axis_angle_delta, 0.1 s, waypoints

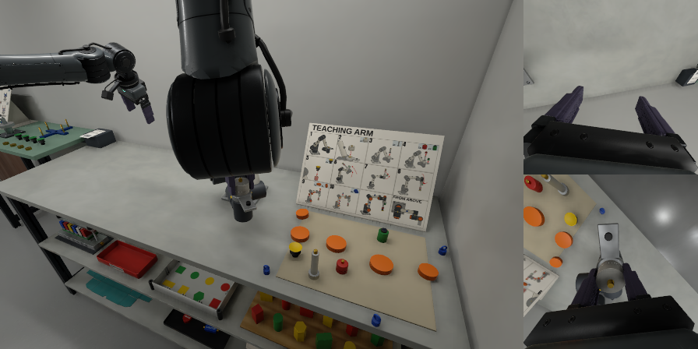R 188 -154 213, -1 1 -100, -81 58 1, 43. L 329 336 323, 30 27 -91, 12 94 32, 94. Base. Camera -300 -473 585, 76 40 -51, 44 -90 -5

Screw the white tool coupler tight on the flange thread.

right position: -0.1 0.2 -0.2; rotation: -0.01 0.02 -1.00 26.0; gripper: 3.3
left position: 0.0 0.0 0.1; rotation: -0.25 0.96 -0.10 0.6
base: 0.0 0.0 0.1
